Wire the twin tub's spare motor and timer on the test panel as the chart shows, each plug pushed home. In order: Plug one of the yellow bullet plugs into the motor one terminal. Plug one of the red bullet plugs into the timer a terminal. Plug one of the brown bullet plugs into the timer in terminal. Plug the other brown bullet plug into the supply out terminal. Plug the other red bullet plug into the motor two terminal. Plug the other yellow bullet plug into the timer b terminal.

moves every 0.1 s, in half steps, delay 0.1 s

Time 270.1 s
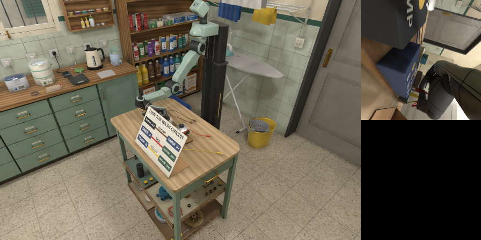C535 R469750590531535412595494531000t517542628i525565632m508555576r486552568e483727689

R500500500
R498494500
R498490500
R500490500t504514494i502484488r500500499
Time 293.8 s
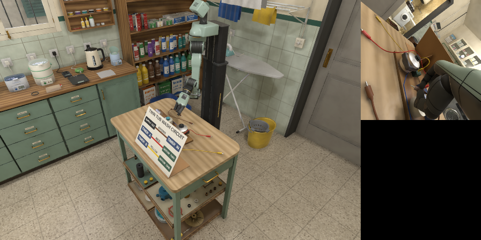C535 R495745612459590486479476405000t523543628i525566631m508554576r486552567e532756712

R468488485506474525500
R468486485504474525500
R466486487503474523500
R466488487503474523500
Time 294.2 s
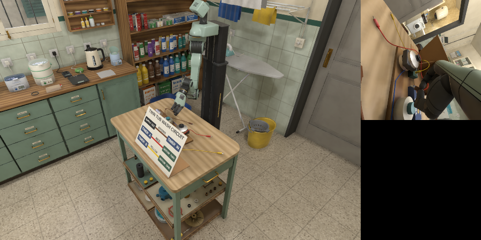C535 R487742608446582482503481402000t523542628i525566631m508554576r486552567e529755710

R466490487500476524500
R467492489498476526500
R469496489496474526500
R471498490494474523500
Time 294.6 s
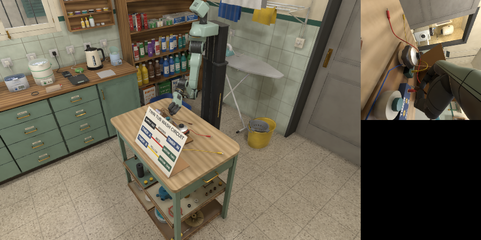C535 R478739605436571471526485405000t523542628i525565631m508554576r486552567e526755711

R471500490493474523500
R471502492491472523500
R473504492491472523500
R473504492489474521500
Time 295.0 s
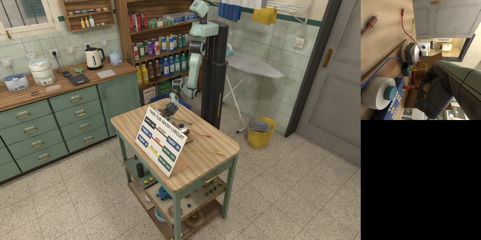C535 R472738602432557454548487413000t523542628i525565631m508554576r486552567e524757715

R473504492487474520500
R473506492489474519500
R477506493489476517500t502518489i503485491
R481502493490482515500t502517491i503487493
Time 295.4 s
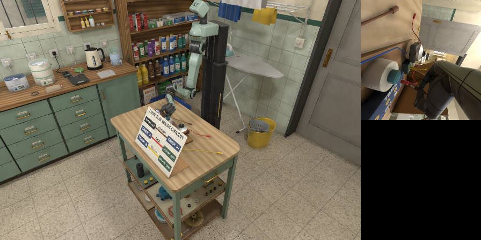C535 R466739599435542437566490425000t523542628i525565631m508554576r486552567e521757719

R484502496492486511500t501512493i502491495m500501499r500500499
R490502497495490507500t501510495i501493497
R492502497495494503500
hold
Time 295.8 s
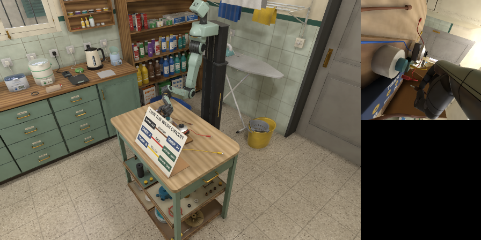C535 R463739598440532427575492434000t523542629i525565631m508555575r486552567e519757719

hold
hold
R500504500502500500500
R498510500504500501500
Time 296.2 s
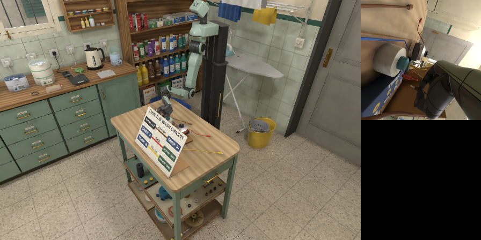C535 R462739597440532426576491435000t523542629i525566632m508555575r487552566e519757719

R496518499506500501500
R496524499508502501500
R496528501508502501500
R498528502506500501500
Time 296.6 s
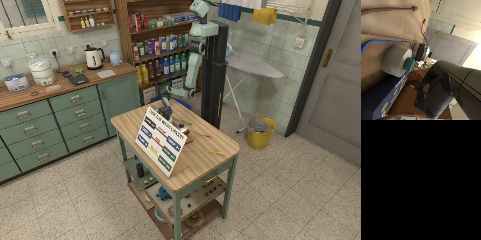C535 R461744597440535428575495434000t523542629i525566632m508555575r487552566e519757719

R498520500
R500512500
R500506500
R500502500
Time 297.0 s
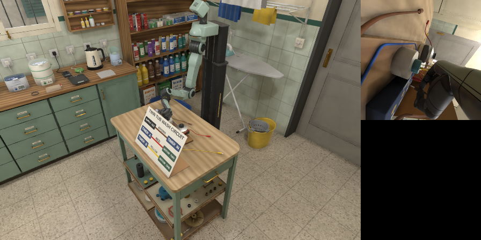C535 R461748597440536429575496434000t523542629i525566632m508555575r487552566e519757719

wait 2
R500502500
R500504500
R500508500498502498500
R500508500
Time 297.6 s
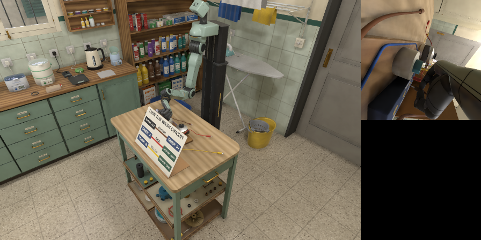C535 R461748597440536429575496434000t523542629i525566632m508555575r487552566e519757720

R502508500500500500500
R502508500
hold
hold
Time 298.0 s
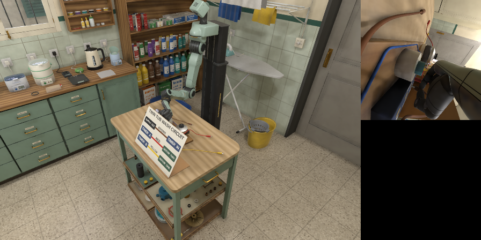C535 R461750597439536429575496434000t523542629i525566632m508555575r487552566e520757720

Rt502512493i502491495m500499501r500500501
Rt502514492i502489494
Rt502516491i503487493
Rt502518490i503486492
Rt502519488i502483489
Ri499481487
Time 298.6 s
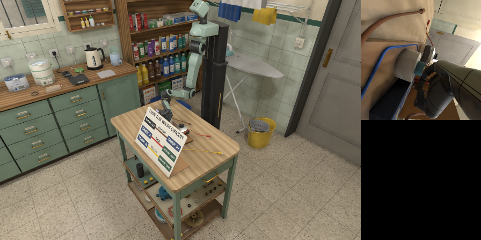C535 R461750597439536429575495434000t523544628i527567633m508554576r486552567e520757720

Ri503482489
Rt504514491i503486492
Rt503510494i502490495m500501499r500500499
R502504500t503511493
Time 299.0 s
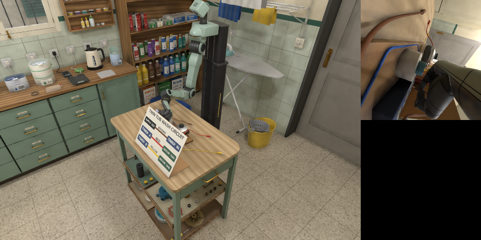C535 R461750597439536429575496434000t522543628i524566632m508554576r486552567e520757720

R502510502t503512493
R502514502t503513493i502489494m500500501r500500501
R502516500t503515491i502486492
R500516500t503517490i502484490
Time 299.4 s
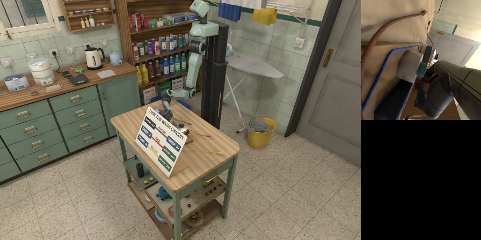C535 R462751598439536429575495434000t523543628i526567632m508555575r486552567e521758721

R498520502t504519488i502481488
R498522502t505521487i503480487
R498522500t506523485i505478485
R498522500
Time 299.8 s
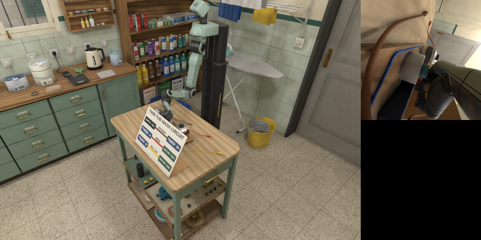C535 R462752598439535429575495434000t521544628i525567632m508555576r486552568e521758722

hold
hold
R498514500
R498516500
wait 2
R498510498
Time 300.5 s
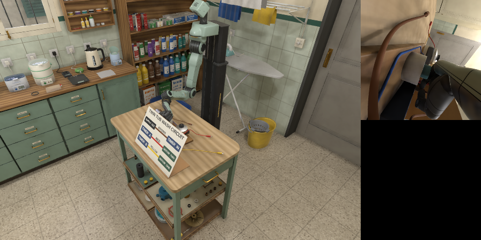C535 R462753598439535429575495434000t521544628i524567632m508555576r486552568e521758722

R498504498
R498500498
R498498498
hold
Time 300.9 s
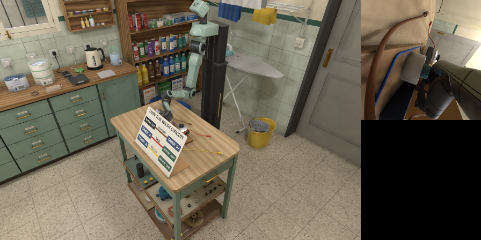C535 R462753598439536429575495434000t521544628i524567632m508555576r486552568e521758722

hold
Rt503512493i502488493
Rt499500500i500499500
Rt500499500i500501500
R498500498
Rt500499500i500502500
Rt500499500
Rt500495500i499505500m500500501r500500501
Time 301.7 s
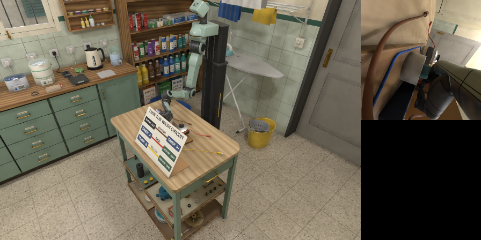C535 R462753598439536429575495434000t521542628i524568632m508555576r486552568e521758722

Rt501494500i499507499m500499506r500498505
Ri500505499m500500507r500499506
Rt501500501i500501499m500500507r500499506
Rt500503500m500500506r500499506
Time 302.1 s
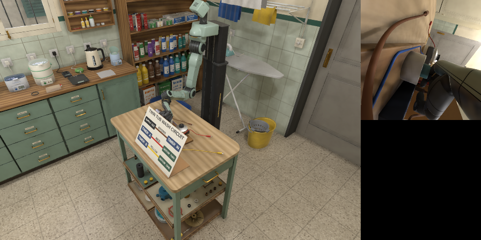C535 R462753597439536429575496434009t522536628i524574631m508554581r487551572e521758721

Rt500503500m500499505r500498505
Rm500500502r500498504
Rm500500502
R502498502m500500502
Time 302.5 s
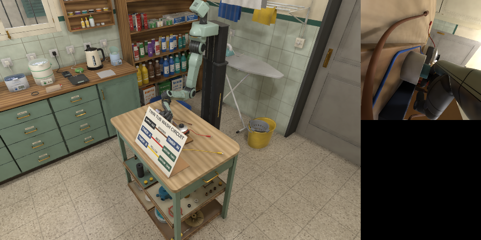C535 R462753597439536429575496434006t522539628i524574631m508553587r487549579e521758721

R503496505
R505492507m500499501
R509486509
R512476514
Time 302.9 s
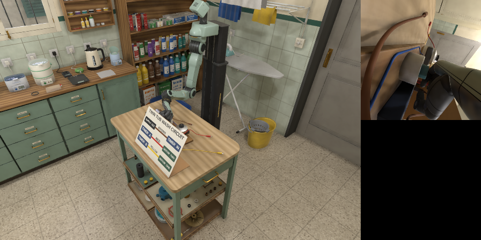C535 R462752598439536429575496434005t522539628i524574631m508553589r487548579e522758722

R515464518
R519460521502502498500
R521460519507504493500
R526466518510508487500
